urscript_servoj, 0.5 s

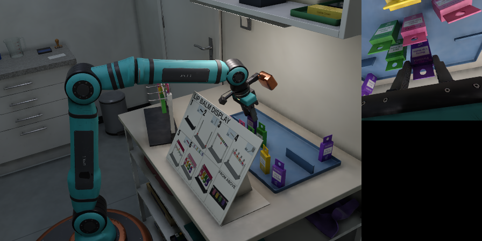R joints 23 5 94 5 61 -16, 737 -261 120, 34 -5 -94, 15 99 0, 45. Base. Camera -151 -1142 809, 46 74 -49, 82 -56 -8
servoj([0.3934, 0.0894, 1.6458, 0.0940, 1.0600, -0.2726])
rq_move(150)
set_base([0.000, 0.000, 0.0000])

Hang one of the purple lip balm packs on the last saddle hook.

servoj([0.3534, -0.0041, 1.5514, 0.0616, 1.2434, -0.1782])
rq_move(153)
